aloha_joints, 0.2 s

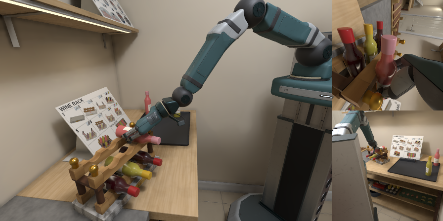R joints 17 60 85 -26 -69, 761 -244 170, 41 -71 -57, 86 52 -4, 44, tips 14 18 125, 21 76 125, 4 77 125. Torso joints 772. Base. Camera 918 319 462, -45 -83 -34, -87 49 -4
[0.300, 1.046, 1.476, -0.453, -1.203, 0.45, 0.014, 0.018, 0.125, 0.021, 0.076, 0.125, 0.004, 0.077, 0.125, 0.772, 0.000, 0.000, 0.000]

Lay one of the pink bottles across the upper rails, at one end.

[0.300, 1.044, 1.478, -0.452, -1.202, 0.47, 0.014, 0.016, 0.125, 0.021, 0.078, 0.125, 0.004, 0.079, 0.125, 0.772, 0.000, 0.000, 0.000]
